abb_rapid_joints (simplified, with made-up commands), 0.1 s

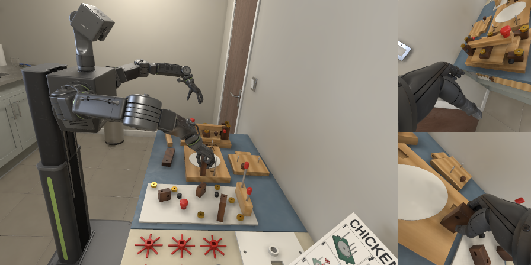R joints 102 34 -123 104 51 -52 88, 564 -116 937, -1 1 -100, 100 5 0, 17, tips 13 23 104, 20 53 105, 5 53 105, -9 36 47, -18 35 43. L joints 109 73 -116 60 129 -64 -58, 532 533 1042, 0 0 -100, -82 57 0, 81, tips 13 10 103, 18 -89 104, 3 -90 105, -11 -90 102, -24 -88 86. Torso joints 751. Base. Camera 442 -954 1469, 9 91 -41, 99 -6 10
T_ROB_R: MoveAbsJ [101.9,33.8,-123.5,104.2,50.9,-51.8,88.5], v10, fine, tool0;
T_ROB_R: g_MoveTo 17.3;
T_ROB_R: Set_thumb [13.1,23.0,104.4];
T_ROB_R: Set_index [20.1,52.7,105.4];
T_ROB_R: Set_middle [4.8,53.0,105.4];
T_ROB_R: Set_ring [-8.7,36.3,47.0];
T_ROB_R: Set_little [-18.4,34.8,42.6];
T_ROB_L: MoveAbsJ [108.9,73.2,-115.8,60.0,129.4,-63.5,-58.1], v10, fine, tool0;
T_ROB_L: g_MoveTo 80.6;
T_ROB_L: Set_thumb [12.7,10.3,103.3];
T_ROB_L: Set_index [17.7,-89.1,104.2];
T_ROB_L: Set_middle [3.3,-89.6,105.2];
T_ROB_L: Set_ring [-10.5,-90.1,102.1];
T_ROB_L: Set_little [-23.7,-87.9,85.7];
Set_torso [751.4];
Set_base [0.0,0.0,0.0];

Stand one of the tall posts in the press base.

T_ROB_R: MoveAbsJ [101.5,33.7,-123.5,104.1,50.4,-51.7,88.7], v20, fine, tool0;
T_ROB_R: g_MoveTo 2.1;
T_ROB_R: Set_thumb [14.4,38.2,100.2];
T_ROB_R: Set_index [19.2,44.0,102.5];
T_ROB_R: Set_middle [4.9,46.2,102.5];
T_ROB_R: Set_ring [-8.8,36.5,46.9];
T_ROB_R: Set_little [-18.1,34.8,42.5];
Set_base [0.0,-0.1,0.0];
